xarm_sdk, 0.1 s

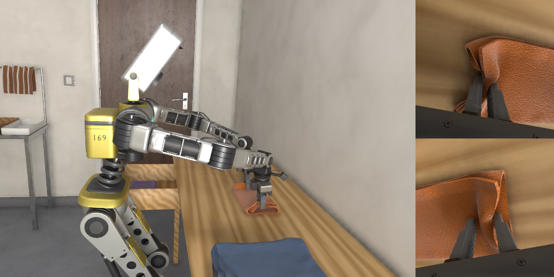R 559 -58 803, 10 18 -98, 5 -98 -17, 28. L 551 141 795, 11 -15 -98, 2 -99 16, 9. Base. Camera 171 -1209 1363, 13 96 -24, 99 -12 5
right.set_servo_cartesian([558.7, -57.9, 802.5, -170.0, -6.3, 1.7])
right.set_gripper_position(218)
left.set_servo_cartesian([550.8, 140.7, 795.3, 171.0, -6.0, 1.9])
left.set_gripper_position(73)
base.move(0.0, 0.0, 0.0)

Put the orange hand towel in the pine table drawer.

right.set_servo_cartesian([558.6, -62.4, 801.5, -169.9, -6.5, 1.8])
right.set_gripper_position(275)
left.set_servo_cartesian([550.9, 140.9, 794.3, 171.1, -5.8, 2.1])
left.set_gripper_position(39)
